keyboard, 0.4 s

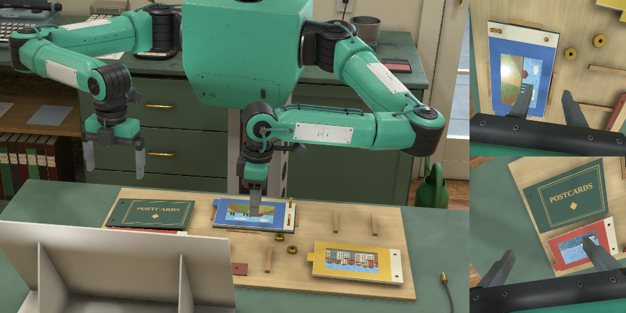R -256 760 1419, 0 100 -1, 96 0 -28, 110. L 61 838 1403, -1 100 1, -13 1 -99, 47. Base. Camera 915, 1 45 89, 100 -2 0

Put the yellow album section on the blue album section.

L> d65 f3 s70 e1 z3
